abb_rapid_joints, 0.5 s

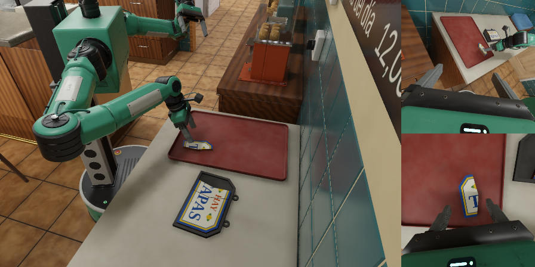R joints 97 87 -103 138 -113 75 63, 434 -386 75, 35 -6 -93, -16 -99 0, 78. L joints 67 33 -36 126 -91 83 32, 475 38 310, 20 -75 -63, -81 -48 32, 110. Torso joints 581. Camera 424 -1145 702, 4 77 -64, 100 -7 -1
T_ROB_R: MoveAbsJ [96.5,87.0,-102.8,138.0,-113.3,75.4,63.3], vmax, fine, tool0;
T_ROB_R: g_MoveTo 77.7;
T_ROB_L: MoveAbsJ [67.4,33.4,-36.5,125.5,-91.2,82.7,32.1], vmax, fine, tool0;
T_ROB_L: g_MoveTo 110.0;
Set_torso [580.6];

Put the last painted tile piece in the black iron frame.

T_ROB_R: MoveAbsJ [104.3,86.7,-112.0,138.7,-114.6,73.8,64.3], vmax, fine, tool0;
T_ROB_L: MoveAbsJ [67.5,33.5,-36.6,125.5,-91.2,82.6,32.1], vmax, fine, tool0;
